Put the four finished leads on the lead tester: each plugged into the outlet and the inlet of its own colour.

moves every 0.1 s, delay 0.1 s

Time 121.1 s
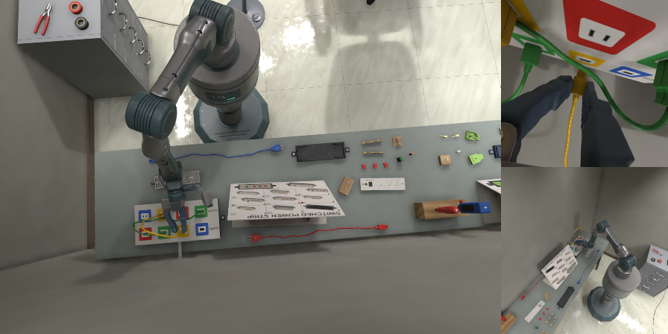C582 R433802228511539409599498511020e436687314

hold
hold
hold
hold
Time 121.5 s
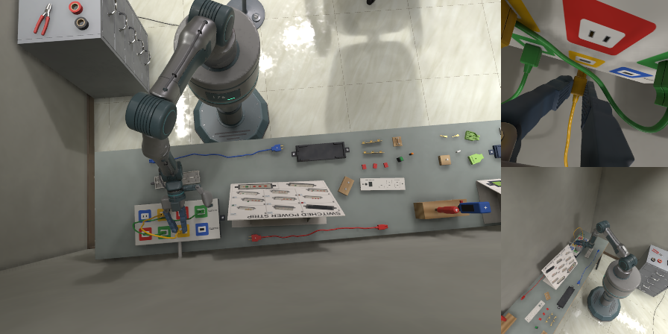C582 R433802228511539409599498511020e436687314

hold
R501502501499499501500
R501505502
R500507502
R500507501
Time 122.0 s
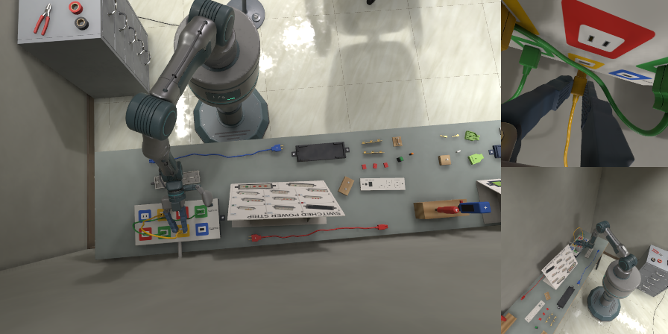C582 R433804228511539409599499512020e435689313

R501509501
R501510501
R501507501
hold
